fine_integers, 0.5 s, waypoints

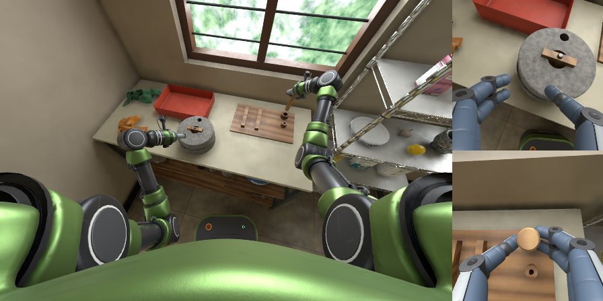R 793 -389 198, 57 -10 -82, -17 -98 0, 17, tips 0 -17 145, 12 17 146, -12 18 146. L 519 250 192, 61 2 -79, 3 -100 0, 47, tips 0 33 145, 12 -32 146, -12 -32 147. Base. Camera 100 -1 795, 49 0 -87, 0 -100 0
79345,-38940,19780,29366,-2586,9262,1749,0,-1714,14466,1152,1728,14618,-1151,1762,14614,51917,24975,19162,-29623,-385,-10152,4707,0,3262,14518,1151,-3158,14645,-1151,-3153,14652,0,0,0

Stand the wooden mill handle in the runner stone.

75768,-20633,22206,29878,-412,9143,291,0,-570,14037,1151,810,14281,-1152,875,14300,51910,24997,19160,-29626,-386,-10153,4730,0,3290,14522,1151,-3099,14638,-1151,-3094,14644,4,2,1
